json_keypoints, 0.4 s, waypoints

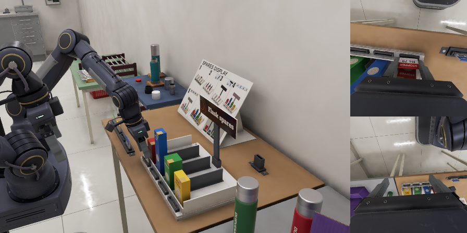R 165 -381 293, 20 0 -98, 0 100 0, 110. L 444 -156 70, 20 -9 -98, 0 100 -9, 55. Base. Camera 181 -1093 667, 35 83 -43, 92 -40 -3
{"right": {"points": [140.0, -381.4, 410.3, 164.6, -445.9, 292.6, 164.5, -315.9, 293.1]}, "left": {"points": [419.8, -145.3, 187.4, 444.1, -118.5, 67.0, 444.0, -193.5, 73.8]}, "base": [0.0, 0.0, 0.000]}

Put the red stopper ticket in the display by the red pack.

{"right": {"points": [140.0, -381.3, 410.3, 164.7, -445.8, 292.6, 164.5, -315.8, 293.1]}, "left": {"points": [420.2, -145.2, 182.6, 444.5, -118.1, 62.7, 444.4, -190.6, 68.3]}, "base": [0.2, -0.1, 0.000]}
